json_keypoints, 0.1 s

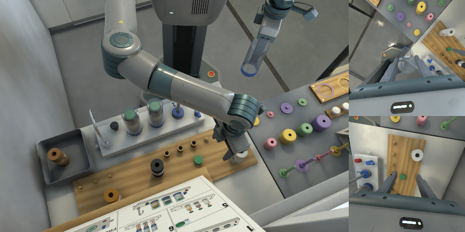R 653 107 146, -1 -1 -100, 92 38 -1, 68. L 374 216 286, 0 0 -100, 94 -34 0, 57. Base. Camera 933 -56 964, -43 1 -90, -1 100 1
{"right": {"points": [653.7, 107.7, 266.1, 611.9, 89.8, 146.6, 693.6, 123.5, 145.6]}, "left": {"points": [374.4, 216.3, 405.8, 410.2, 203.5, 285.7, 337.9, 229.2, 285.9]}, "base": [0.0, 0.0, 0.000]}

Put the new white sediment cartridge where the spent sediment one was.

{"right": {"points": [652.2, 171.9, 249.9, 611.4, 154.6, 130.0, 693.0, 188.3, 129.8]}, "left": {"points": [374.4, 216.5, 406.2, 405.1, 205.3, 286.1, 343.1, 227.4, 286.2]}, "base": [0.0, 0.1, 0.000]}
